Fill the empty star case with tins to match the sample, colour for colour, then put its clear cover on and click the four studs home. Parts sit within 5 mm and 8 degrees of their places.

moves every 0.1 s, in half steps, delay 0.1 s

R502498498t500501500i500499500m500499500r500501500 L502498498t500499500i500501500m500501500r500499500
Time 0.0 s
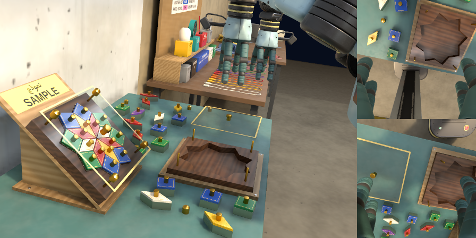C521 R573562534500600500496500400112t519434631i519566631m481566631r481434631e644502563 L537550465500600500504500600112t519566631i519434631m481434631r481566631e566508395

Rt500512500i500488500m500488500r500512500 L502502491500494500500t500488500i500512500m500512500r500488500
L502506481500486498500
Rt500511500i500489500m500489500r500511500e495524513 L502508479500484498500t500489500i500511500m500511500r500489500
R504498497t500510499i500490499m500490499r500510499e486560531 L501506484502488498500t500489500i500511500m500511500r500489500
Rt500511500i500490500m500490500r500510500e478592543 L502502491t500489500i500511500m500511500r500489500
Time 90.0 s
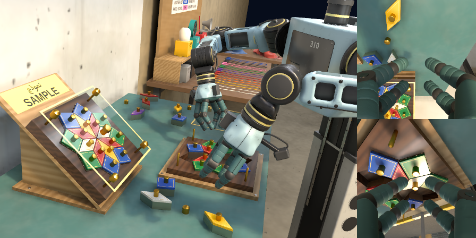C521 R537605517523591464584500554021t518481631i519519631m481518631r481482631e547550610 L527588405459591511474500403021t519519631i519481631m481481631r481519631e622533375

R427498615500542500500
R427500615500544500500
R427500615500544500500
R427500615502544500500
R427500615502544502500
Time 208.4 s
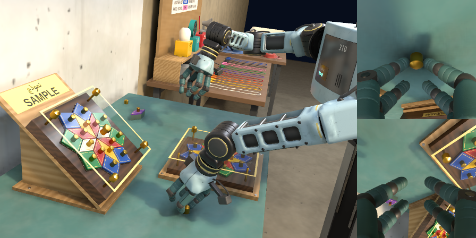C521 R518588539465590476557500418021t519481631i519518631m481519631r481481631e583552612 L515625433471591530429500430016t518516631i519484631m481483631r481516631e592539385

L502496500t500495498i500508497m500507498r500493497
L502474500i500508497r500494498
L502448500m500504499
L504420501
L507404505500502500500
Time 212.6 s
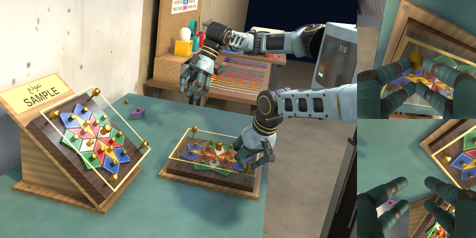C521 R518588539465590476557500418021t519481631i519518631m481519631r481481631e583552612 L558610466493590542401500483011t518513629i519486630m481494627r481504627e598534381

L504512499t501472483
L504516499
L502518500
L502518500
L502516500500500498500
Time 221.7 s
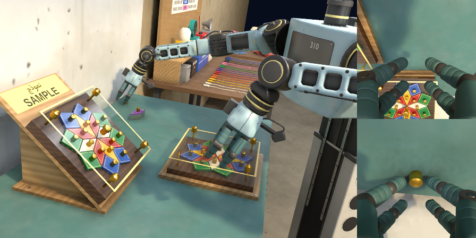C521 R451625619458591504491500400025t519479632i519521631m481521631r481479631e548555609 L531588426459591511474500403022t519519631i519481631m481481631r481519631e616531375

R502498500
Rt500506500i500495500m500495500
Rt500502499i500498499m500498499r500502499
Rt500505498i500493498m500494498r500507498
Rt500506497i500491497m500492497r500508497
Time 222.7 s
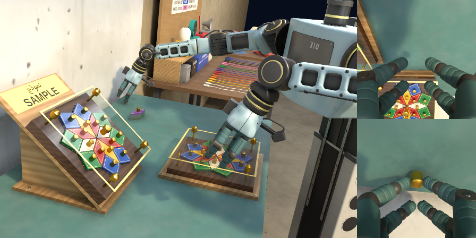C521 R451622619458591504491500400013t519486631i519516631m481509628r481492628e549554610 L531588426459591511474500403022t519519631i519481631m481481631r481519631e616531375

R533432422500482500500
R542456396500476500500
R549476378500472500500
R552486371498470498500
R553490371498470498500
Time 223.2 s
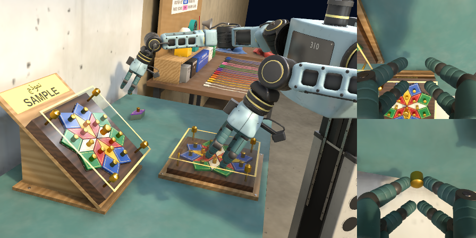C521 R456609606457590501501501400013t519486631i519516631m481508628r481492628e556547616 L531588426459591511474500403022t519519631i519481631m481481631r481519631e616531375

R553490371498470498500
R553490371498470498500
R553490369498470498500
R553490369498470498500
R553490369500470498500
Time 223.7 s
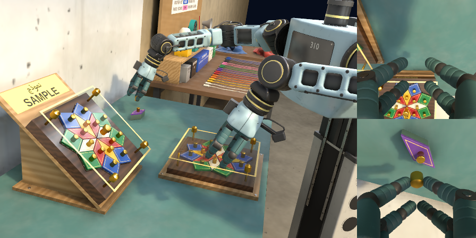C521 R468607577458590491523501403013t519486631i519516631m481508628r481492628e558546617 L531588426459591511474500403022t519519631i519481631m481481631r481519631e616531375

R553488369500470498500
R553488371500472500500
R553488371498472500500e466522472
R552490371498472500500e463526469
R552488371498470500500e458526462 Le500494500
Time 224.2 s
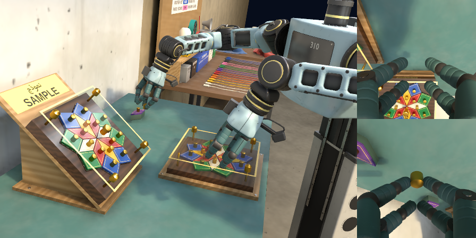C521 R478605550462591483542501409013t519486631i519516631m481508628r481492628e554550614 L531588426459591511474500403022t519519631i519481631m481481631r481519631e616531375

R552488373500470498500
R554490373500470498500
R554492373500472500500
R554494373498472500500
R552496373498472500500
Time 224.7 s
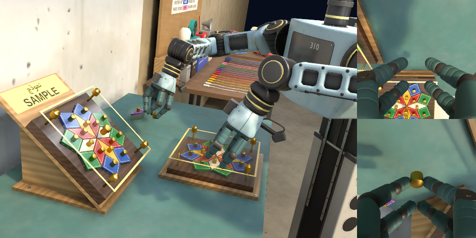C521 R488603526466591476559500419013t519486631i519516631m481508628r481492628e544556604 L531588426459591511474500403022t519519631i519481631m481481631r481519631e616531375

R552498373498470500500
R552498375498470500500e454522413
R554498375500470500500
R554498375500472500500
R554498375498472500500
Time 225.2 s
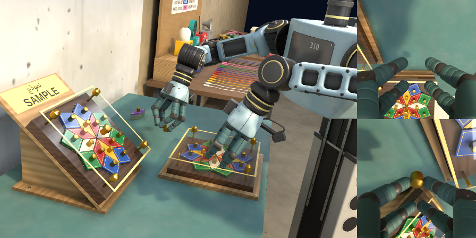C521 R499603497472591469575500434013t519486631i519516631m481508628r481492628e534562588 L531588426459591511474500403022t519519631i519481631m481481631r481519631e616531375

R551500379498474500500
R542510404498478500500
R531520432498484500500
R520520465
R509512486498496500500
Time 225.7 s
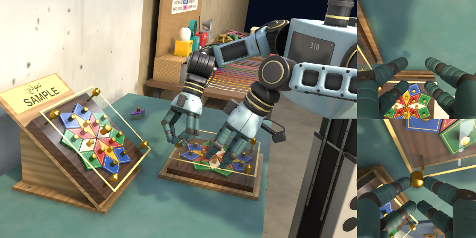C521 R509604474478591465586500448013t519486631i519516631m481508628r481492628e530566569 L531588426459591511474500403022t519519631i519481631m481481631r481519631e616531375

hold
hold
hold
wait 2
R501500504
R501500506
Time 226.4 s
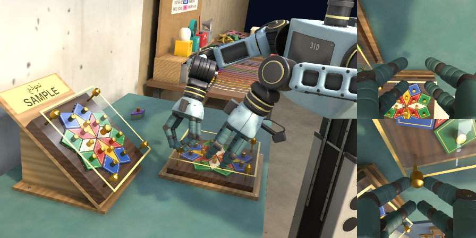C521 R510606472479591463586500450013t519486631i519516631m481508628r481492628e530567567 L531588426459591511474500403022t519519631i519481631m481481631r481519631e616531375

hold
Rt500504499i500491497
hold
hold
R501500504
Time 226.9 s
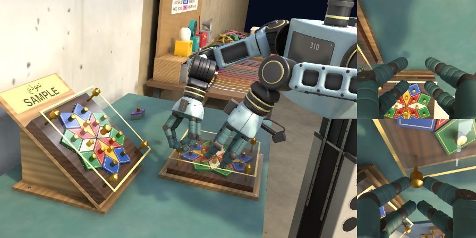C521 R510606472479591463586500450013t519485631i519515631m481508628r481492628e530567568 L531588426459591511474500403022t519519631i519481631m481481631r481519631e616531375

R499500504
R499502504
R501504504
R500506502
R502510502
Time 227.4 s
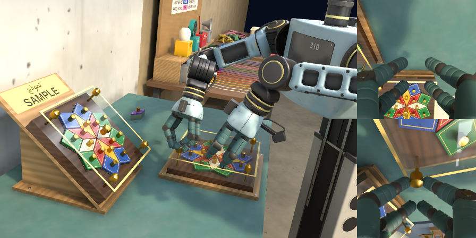C521 R510607473479591463586500450013t519485631i519515631m481508628r481492628e530567568 L531588426459591511474500403022t519519631i519481631m481481631r481519631e616531375

R502512502
R502514502
hold
hold
hold
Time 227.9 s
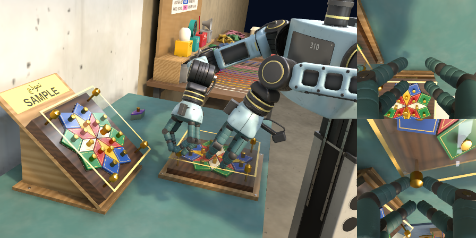C521 R510609472479591463586500450013t519485631i519515631m481508628r481492628e531568568 L531588426459591511474500403022t519519631i519481631m481481631r481519631e616531375

hold
Rt500513495i500481491m500489495r500511495
Rt500523489i500467480m500475485r500525484
Rt500531481i500458467m500466473r500534472
Ri500458467m500468474r500532473
R500502502i500457467m500468474r500533474
R500508502i500457466
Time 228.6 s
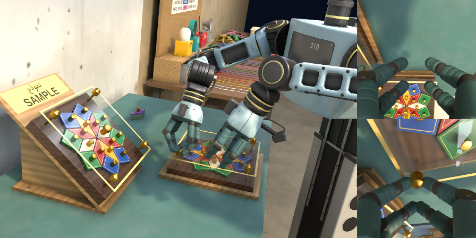C521 R510609472479591463586500450010t519487630i519514630m481505627r481495627e531568568 L531588426459591511474500403022t519519631i519481631m481481631r481519631e616531375

R503514504r500532473
R503516504
R503518504
hold
R500512502
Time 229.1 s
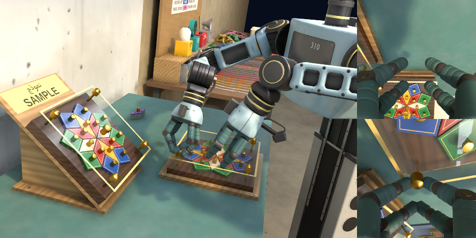C521 R510610472478590463586500450010t518488630i519514630m481505627r481496627e531568568 L532588426459591511474500403022t519519631i519481631m481481631r481519631e616531375

R500506502
R500500502t500530482i500457468
R500496502
hold
R503496504
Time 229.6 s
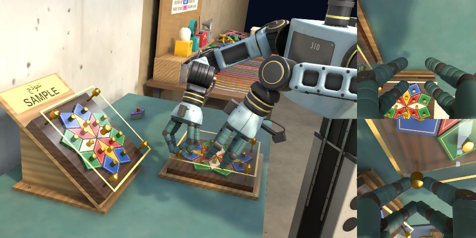C521 R510610472479591464586500450010t518488630i519514630m481505627r481496627e531568568 L531588426459591511474500403022t519519631i519481631m481481631r481519631e616531375

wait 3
Rt500516492i500475487m500482489r500518489
Rt500501500i500501500m500501500r500501500
Rt500498500i500502500m500502500r500498500
Rt500496500i500504500m500504500r500496500
hold
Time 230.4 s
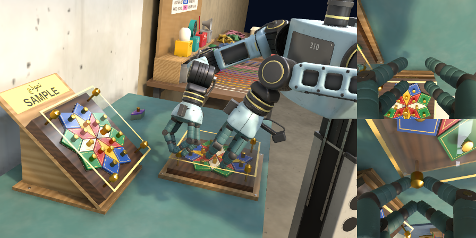C521 R510610473479591463586500450014t518486631i519516631m481507628r481494628e531568568 L531588426459591511474500403022t519519631i519481631m481481631r481519631e616531375

Rm500501500
Ri500499500m500504501r500495501
Rt500499500i500500501m500507502r500493502
R500486502t500499501m500508503r500492503
R501462504t500499501m500507503r500493503
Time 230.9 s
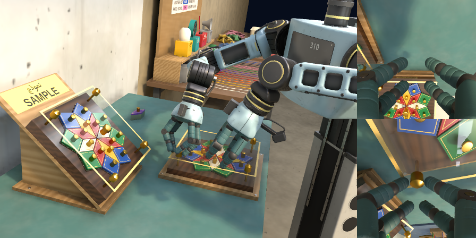C521 R510610473479591463586500450019t518483630i519518631m481511628r481489628e531568568 L531588426459591511474500403022t519519631i519481631m481481631r481519631e616531375

R500438518t500487501i500512500m500516502r500484502
R496422542500502500500t500480500i500519500m500522501r500478501
R492430573500506500500
R488450602500508500500
R486470623500508500500e526468607
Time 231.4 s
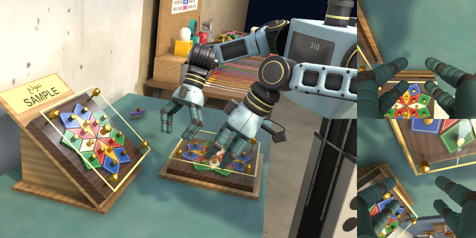C521 R509598480478590464585500448054t518464631i519534632m481534631r481466631e530564573 L531588426459591511474500403022t519519631i519481631m481481631r481519631e616531375

R486482633502508498500e538466617
R485486636502510498500
R487488635502510498500
R486488633500510500500
R486488633500510500500i500501500
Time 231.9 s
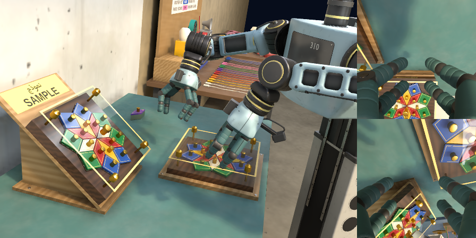C521 R506594504476591465582500443059t518462631i519537631m481538631r481462631e538558596 L531588426459591511474500403022t519519631i519481631m481481631r481519631e616531375

R485488636500510500500
R485488636502510500500
R485488636502510500500
R486488633502510500500
R486488633502510500500
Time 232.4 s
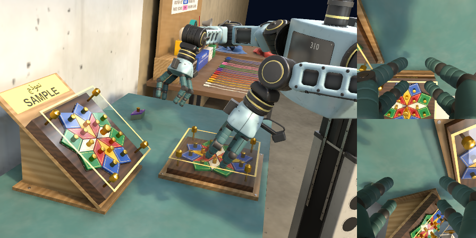C521 R502591534473590467578500437060t518462631i519538631m481538631r481462631e555546616 L531588426459591511474500403022t519519631i519481631m481481631r481519631e616531375

R486488633500510500500
R486488633500510500500
R486486631500510500500
R487488619502510500500
R490490600502508500500e544472505
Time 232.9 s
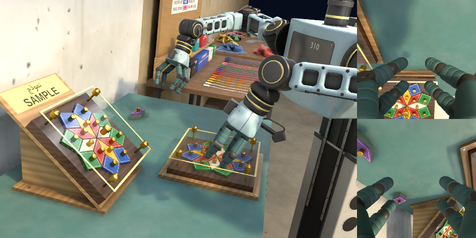C521 R498589562471590468573500432060t518462631i519538631m481538631r481462631e574530624 L531588426459591511474500403022t519519631i519481631m481481631r481519631e616531375

R492492569502506500500
R496494540
R501498514
hold
hold
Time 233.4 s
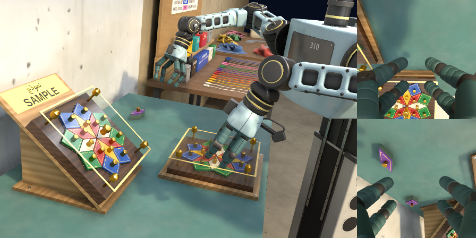C521 R497588573470591470571500429060t518462631i519538631m481538631r481462631e580526625 L531588426459591511474500403022t519519631i519481631m481481631r481519631e616531375

hold
hold
hold
R502498498
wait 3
R504500499
hold
hold
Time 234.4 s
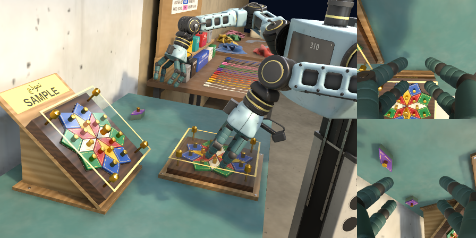C521 R497588573470591470571500429060t518462631i519538631m481538631r481462631e580526625 L531588426459591511474500403022t519519631i519481631m481481631r481519631e616531375

hold
hold
hold
hold
hold
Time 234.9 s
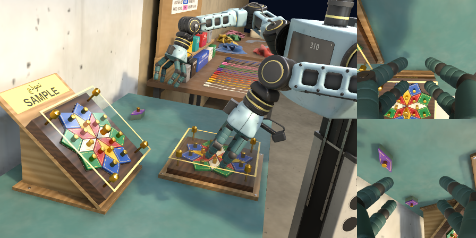C521 R497588573470591470571500429060t518462631i519538631m481538631r481462631e580526625 L531588426459591511474500403022t519519631i519481631m481481631r481519631e616531375

hold
hold
hold
hold
hold
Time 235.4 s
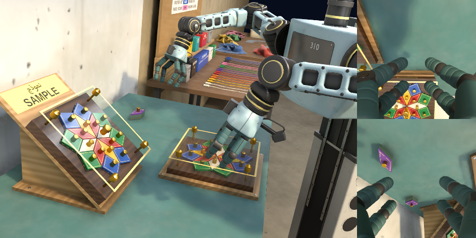C521 R497588573470591470571500429060t518462631i519538631m481538631r481462631e580526625 L531588426459591511474500403022t519519631i519481631m481481631r481519631e616531375

done
